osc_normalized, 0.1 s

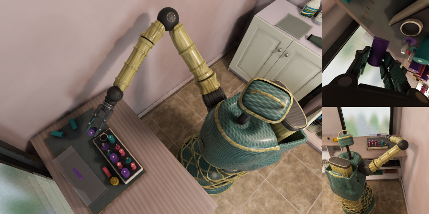R 792 -179 173, 68 57 -46, -73 61 -31, 37. Base. Camera 571 294 1212, -14 -45 -88, -97 25 3

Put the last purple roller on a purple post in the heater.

[-0.027, 0.044, 0.006, 0.093, -0.030, -0.055, 0.48, 0.000, 0.000, 0.000]
